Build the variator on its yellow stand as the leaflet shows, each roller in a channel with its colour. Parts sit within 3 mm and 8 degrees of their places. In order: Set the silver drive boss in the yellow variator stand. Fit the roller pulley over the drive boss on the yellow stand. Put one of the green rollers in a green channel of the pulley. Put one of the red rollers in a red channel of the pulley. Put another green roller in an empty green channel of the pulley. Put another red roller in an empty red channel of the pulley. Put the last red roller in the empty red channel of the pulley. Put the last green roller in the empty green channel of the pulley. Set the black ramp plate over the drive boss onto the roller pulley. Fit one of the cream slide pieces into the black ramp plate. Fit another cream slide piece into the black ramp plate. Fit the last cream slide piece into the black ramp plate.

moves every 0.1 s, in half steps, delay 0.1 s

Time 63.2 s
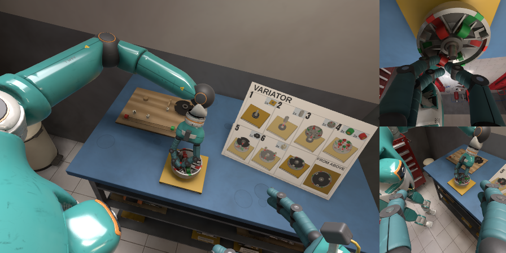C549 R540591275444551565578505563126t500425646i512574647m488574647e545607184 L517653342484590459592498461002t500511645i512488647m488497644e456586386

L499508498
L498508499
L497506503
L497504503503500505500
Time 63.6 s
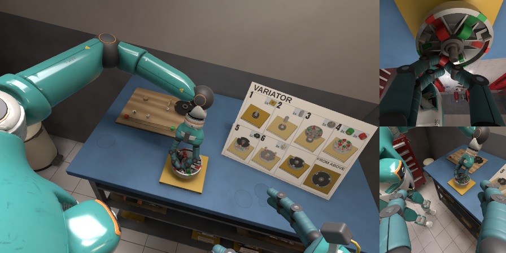C549 R540591275444551565578505563126t500425646i512574647m488574647e545607184 L516654342484590459592498461002t500511645i512488647m488497644e456587386

L502504501513500512500
L505504495521500520500
L508504492524502525500
L508504492525502523500
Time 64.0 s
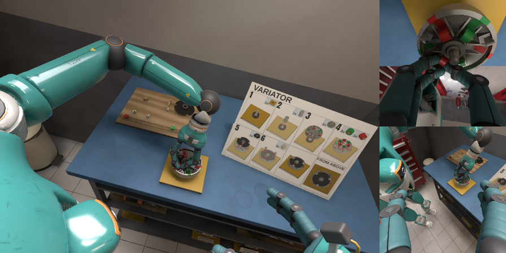C549 R540591275444551565578505563126t500425646i512574647m488574647e545607184 L516655342474591468591512461002t500511645i512488647m488497644e461586383

L505502495517500513500
hold
Lt500495498i500511496
hold
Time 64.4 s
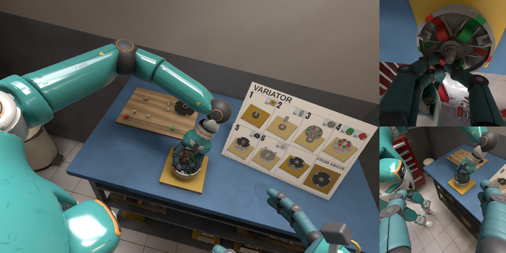C549 R540591274444551565578505563126t500425646i512574647m488574647e545607184 L517655341466591477590524463001t500511645i512487647m488497644e469586378

Lt500496499i500509497
L498502499t500499500i500504499
Lt500501500i500499500m500499500
L498502499t500502500i500498500m500498500
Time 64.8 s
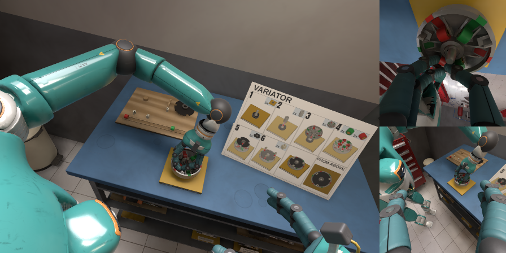C549 R540591274444551565578505563126t500425646i512574647m488574647e545607184 L517655341466591477590524463002t500511645i512487647m488497644e469586378

Lt500504500i500497499m500496500
hold
L500500500
L500494500t500504501i500499500
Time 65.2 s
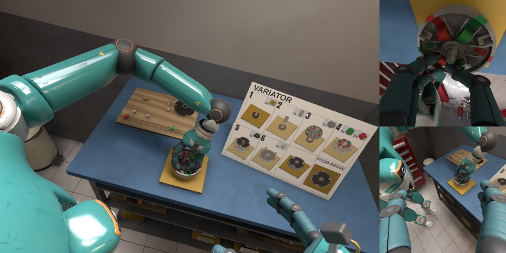C549 R540591275444551565578505563126t500425646i512574647m488574647e545607184 L517655341466591477590524463006t500512644i512484647m488494644e469585378

L500486500t500504501i500501500
L500474500t500502501m500496501
L500464500m500494501
L500462500m500493502
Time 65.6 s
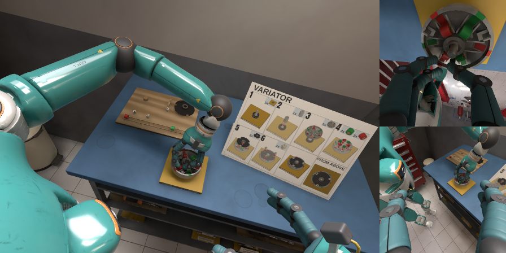C549 R540591275444551565578505563126t500425646i512574647m488574647e545607184 L517651341466591477590524463011t500516645i512484647m488492645e469584379

L500468500
L500482500m500497501
L500494500m500498501
hold
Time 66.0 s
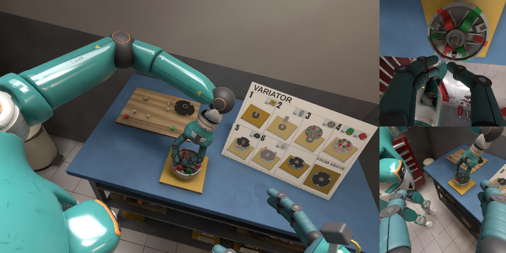C549 R540591275444551565578505563126t500425646i512574647m488574647e545607184 L517645341466591477590524463014t500516645i512484647m488486646e468581379

hold
L488490513504502499500t500504500i500497500m500496500
L471482529509506496500t500508500i500493500m500492500
L450488553513508491500
L435500569516510488500
